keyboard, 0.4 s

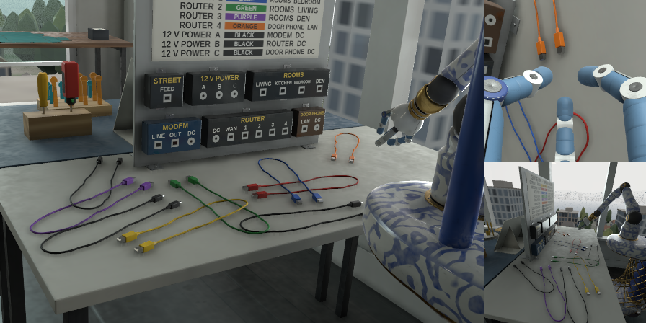R 428 404 1492, -31 70 64, 29 71 -64, 29, tips 0 -23 147, 20 11 147, -20 11 147. Base. Camera 1315, 2 32 95, 100 -7 0

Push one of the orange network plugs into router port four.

> a45 f14 w25 e22
